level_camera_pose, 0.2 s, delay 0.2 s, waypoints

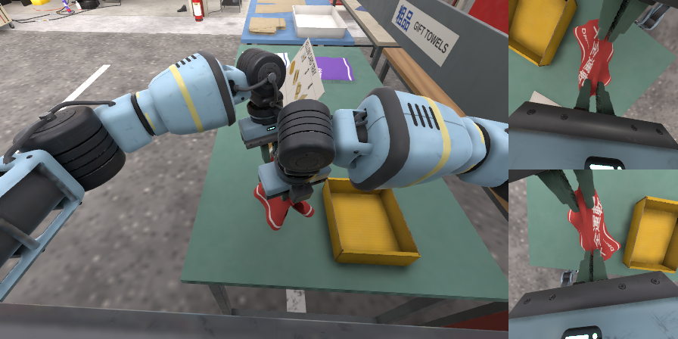R 68 391 280, 2 96 27, 95 -10 30, 4. L 43 389 365, 16 98 -15, -95 11 -30, 12. Base. Camera 1396, 0 75 67, 100 0 0
R517598320502596527595490530004 L511597341516598485405511470012 B500500500

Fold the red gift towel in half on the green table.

R527595324503596527588485545000 L517595344524596487412515454007
